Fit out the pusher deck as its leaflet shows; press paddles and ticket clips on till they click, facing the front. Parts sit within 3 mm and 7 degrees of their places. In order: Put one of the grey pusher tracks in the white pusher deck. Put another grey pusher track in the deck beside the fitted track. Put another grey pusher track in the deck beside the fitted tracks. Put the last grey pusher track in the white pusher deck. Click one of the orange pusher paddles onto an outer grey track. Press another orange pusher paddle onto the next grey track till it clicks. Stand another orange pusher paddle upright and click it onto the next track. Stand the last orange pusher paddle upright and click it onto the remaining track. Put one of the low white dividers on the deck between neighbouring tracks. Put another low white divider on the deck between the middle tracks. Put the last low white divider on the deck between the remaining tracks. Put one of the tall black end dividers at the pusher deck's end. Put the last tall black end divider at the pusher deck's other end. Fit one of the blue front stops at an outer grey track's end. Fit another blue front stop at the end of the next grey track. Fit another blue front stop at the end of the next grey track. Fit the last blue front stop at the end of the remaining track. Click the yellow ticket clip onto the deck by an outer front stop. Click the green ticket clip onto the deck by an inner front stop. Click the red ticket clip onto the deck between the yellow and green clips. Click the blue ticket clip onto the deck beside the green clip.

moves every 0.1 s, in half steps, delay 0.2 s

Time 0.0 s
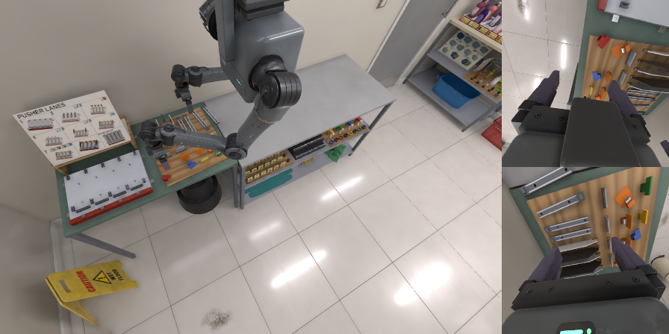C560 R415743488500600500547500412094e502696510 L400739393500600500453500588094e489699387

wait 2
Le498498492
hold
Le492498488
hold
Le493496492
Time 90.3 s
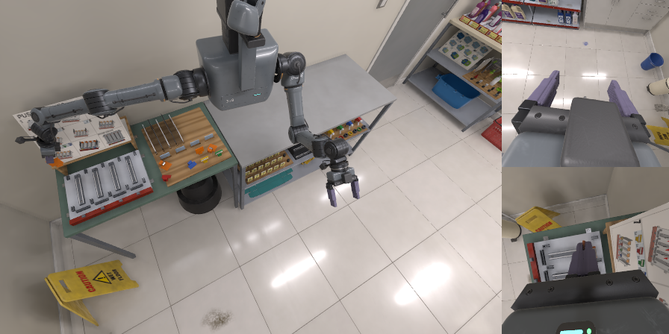C560 R253755396458588478453500588003e354671415 L599710329526562426406500467094e569737434

R500540500e500540500 L500538500e500540500
R500538500e500540500 L500540500e500540500
R500538500e500540500 L500540500e500540500
R500540500e500540500 L500540500e500540500
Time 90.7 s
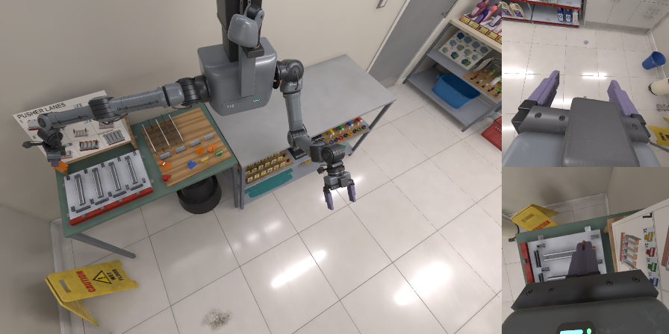C560 R253764396458588478453500588003e354680415 L599719329526562426406500467094e569746434

R500542500e500540500 L500540500e500540500
R500540500e500540500 L500540500e500540500
R500538500e500538500 L500540500e500540500
R500534500e501536497 L500536500e501538497
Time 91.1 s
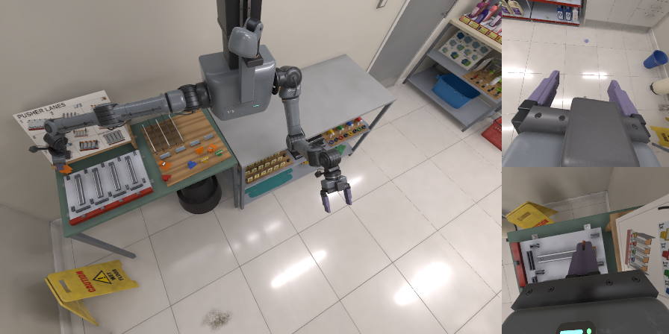C560 R253773396458588478453500588003e354689415 L599728329526562426406500467094e569755434

R500528500e501534496 L500528500e505534494
R500520500e501524497 L500518500e505524494
Re502512499 L500510500
R499502498
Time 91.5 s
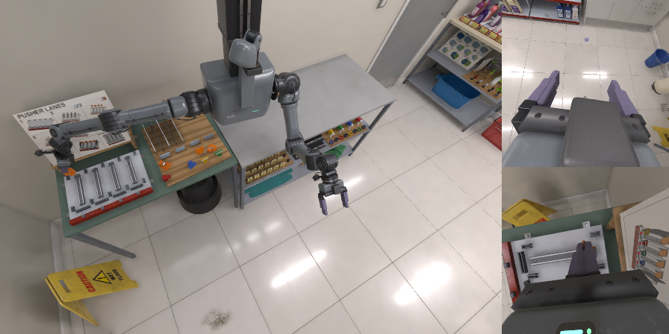C560 R253780396458588478453500588003e354696415 L599735329526562426406500467094e570762433

hold
hold
hold
hold
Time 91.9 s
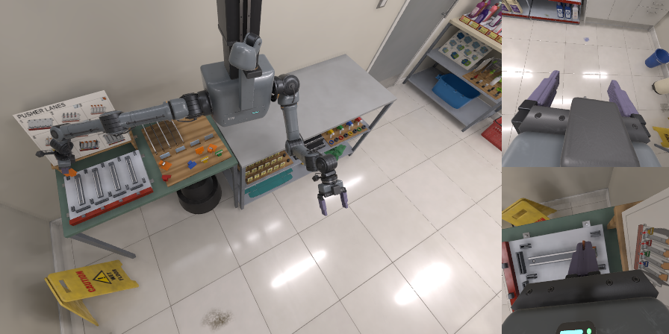C560 R253781396458588478453500588003e354697415 L599735329526562426406500467094e570763433

R500508500
R503518501
R503522501
R501520502
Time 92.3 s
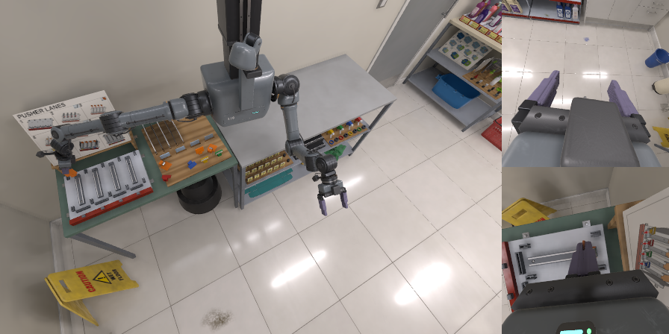C560 R254783396458588478453500588003e354697415 L599736329526562426406500467094e570763433

R500514500
R500512500
R502516499
R504520501
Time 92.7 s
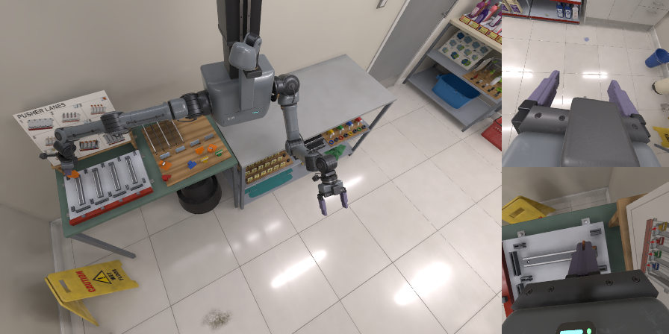C560 R254786396458588478453500588003e354699416 L599736329526562426406500467094e570763433

R507524502
R508528504
R508528504
hold
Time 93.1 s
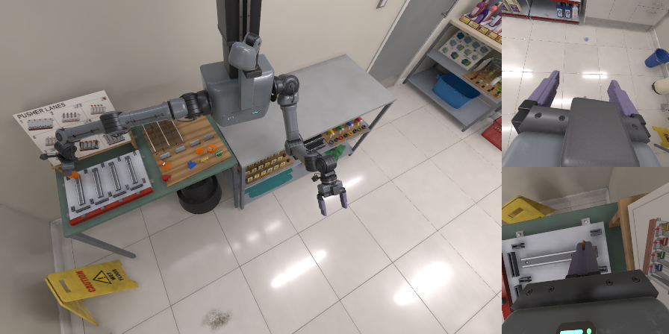C560 R254787396457588478453499588003e354698415 L598736329526562426406500467094e570763434

hold
R508510504
R503496503
R503494501
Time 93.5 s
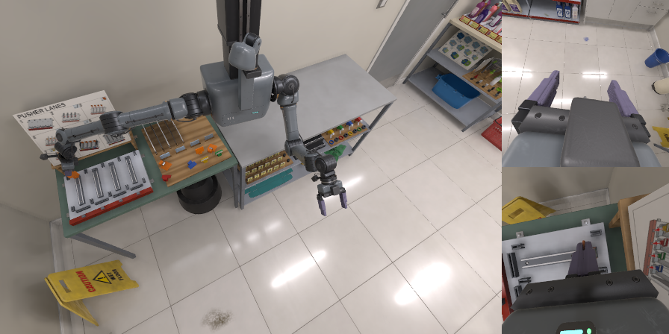C560 R253787396457587477453500588003e354698415 L598736329526562426406500467094e570763434

hold
R502496499
L500500500
hold
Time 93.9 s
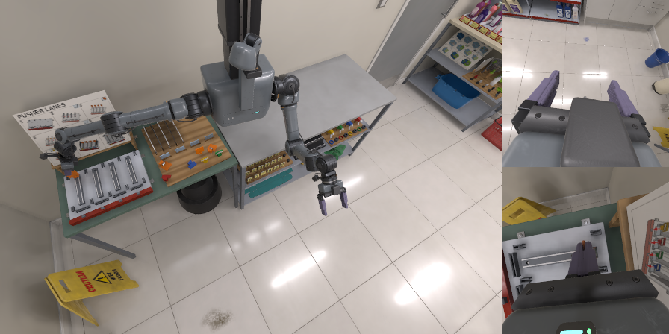C560 R253786396457588478454500589003e354699416 L598736329526562426406500467094e570763433

R503502501499500498521
R503504501
R503508501
hold
hold
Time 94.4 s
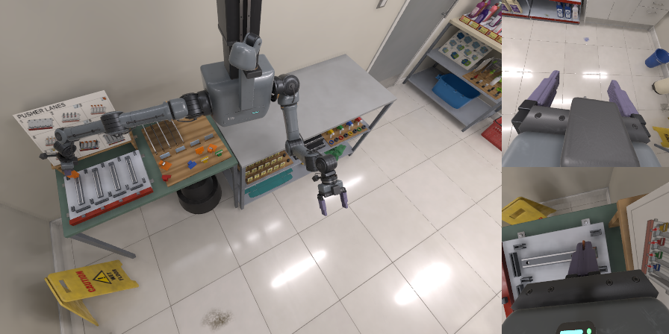C560 R253786396458588477454500589005e354699416 L598736329526562426406500467094e570763433

hold
hold
hold
hold
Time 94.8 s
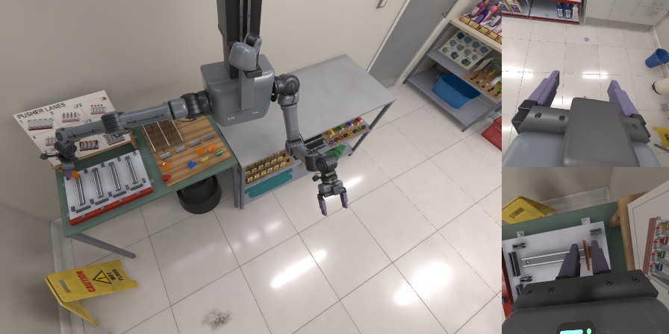C560 R254787396458588478454500589024e354699416 L599736329526562426406500467094e570763433

R500496500
R500478500
R504458499
R524446495499500503500
R548448493
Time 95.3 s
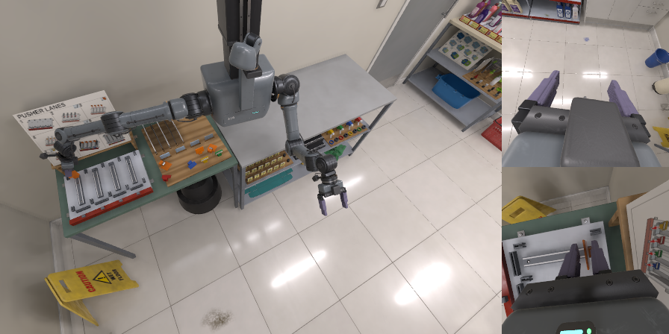C560 R254783396458588477454501589024e355696414 L599736329526562426406500467094e570763433

R572464490497498505500
R589484491497496505500
R593498490497496505500
R585502490498498507500e549456449
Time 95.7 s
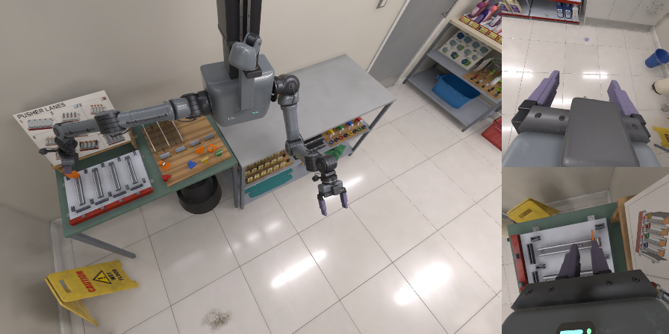C560 R266774395455586475453501588024e364678398 L598736329526562426406500467094e570763433

R571504493497498505500e540470460
R555504494499498503500
R529502497
R508500500500500500500
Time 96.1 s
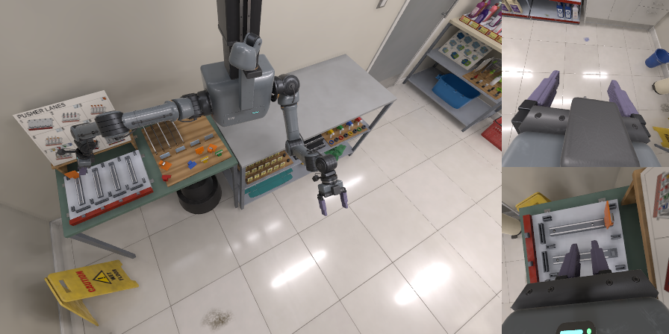C560 R284774393452583473451500587024e373670389 L599735329526562426406500467094e570762434

hold
hold
hold
B499504500
B498512500
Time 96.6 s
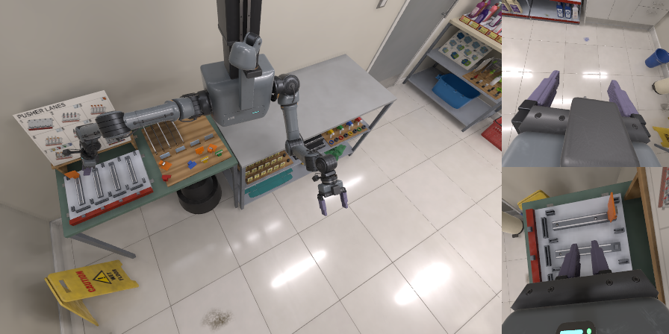C560 R286774393451583473451500587024e374670389 L599736329526562426406500467094e570763434

B497521500
B496529500
B494537500
B493544500
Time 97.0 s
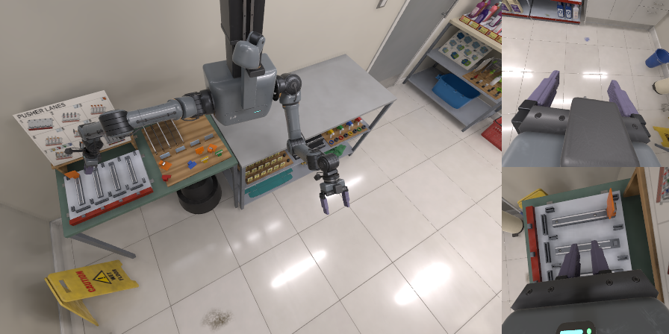C560 R292774396451583473451500587024e381670393 L604736332526562426406500467094e578763438

B492550499
B491556499
B490560500
B490563500
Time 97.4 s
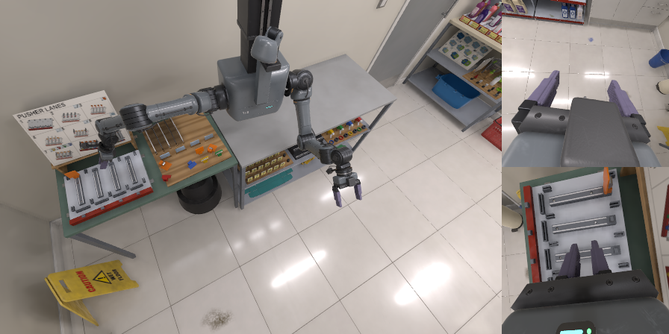C560 R310774406451583473451500587024e401670404 L622736342526562426406500467094e597763448

B490565499
B489566499
B489566500
B490565500
